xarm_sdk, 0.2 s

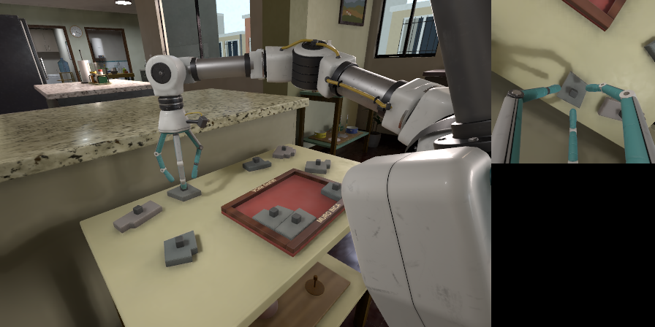R 705 59 792, 0 0 -100, -17 99 0, 59, tips 0 -36 200, 32 18 200, -31 18 200. Base. Camera 82 280 1104, 75 -53 -39, -59 -80 -4
arm.set_servo_cartesian([705.2, 58.9, 791.7, -180.0, -0.2, -170.3])
arm.set_gripper_position(289)
arm.move_thumb(0.0, -36.0, 199.7)
arm.move_index(31.5, 18.4, 199.6)
arm.move_middle(-31.2, 17.8, 199.7)
base.move(0.0, 0.0, 0.0)

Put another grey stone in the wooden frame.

arm.set_servo_cartesian([705.2, 58.9, 781.6, -180.0, -0.2, -170.2])
arm.set_gripper_position(196)
arm.move_thumb(0.0, -24.0, 199.7)
arm.move_index(21.5, 12.4, 199.6)
arm.move_middle(-21.2, 11.8, 199.7)
base.move(0.0, 0.2, 0.0)
